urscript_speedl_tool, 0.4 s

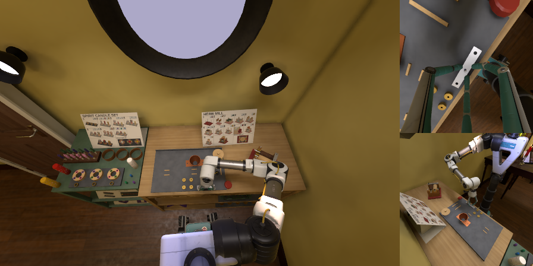R 39 1161 294, 0 100 0, 4 0 -100, 27, tips 0 -17 201, 18 11 199, -18 12 199. Base. Camera 1184, 0 84 54, 100 0 0

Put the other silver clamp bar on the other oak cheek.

speedl(in_tool([0.056, -0.029, -0.097, 0.00, 0.00, 0.22]), a=5)
rq_move(237)
set_thumb([0.000, 0.000, 0.000])
set_index([0.000, 0.000, 0.000])
set_middle([0.000, 0.000, 0.000])
set_base([0.000, 0.000, 0.000])
